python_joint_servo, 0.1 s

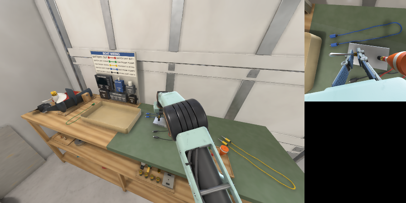R joints -57 50 -19 67 17 39 -3, 551 534 71, 34 28 -90, 65 -76 1, 15. Torso joints 277. Camera -8 189 616, 68 51 -53, 60 -80 0
arm.servo_j([-1.000, 0.874, -0.331, 1.169, 0.292, 0.685, -0.054])
arm.gripper.move(0.015)
torso.move(0.277)

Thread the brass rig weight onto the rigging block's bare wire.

arm.servo_j([-1.000, 0.873, -0.332, 1.168, 0.291, 0.688, -0.054])
arm.gripper.move(0.010)
